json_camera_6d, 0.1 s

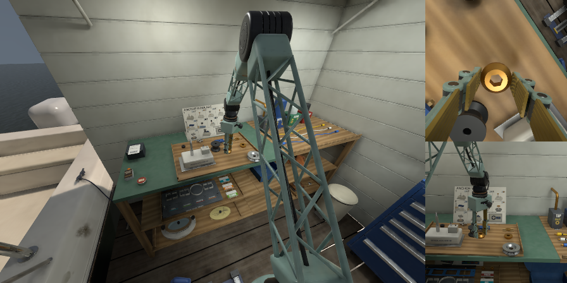R 115 52 1064, 0 83 56, -45 50 -74, 56. Base. Camera 722, 0 -83 -55
{"arm": {"position": [0.115, 0.052, 1.064], "rotation": [0.891, 0.254, -0.375, -0.453, 0.498, -0.740], "gripper": 0.056}, "base": [0.000, 0.000, 0.000]}

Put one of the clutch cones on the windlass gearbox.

{"arm": {"position": [0.079, 0.024, 1.035], "rotation": [0.921, 0.216, -0.325, -0.390, 0.507, -0.768], "gripper": 0.044}, "base": [0.000, 0.000, 0.000]}
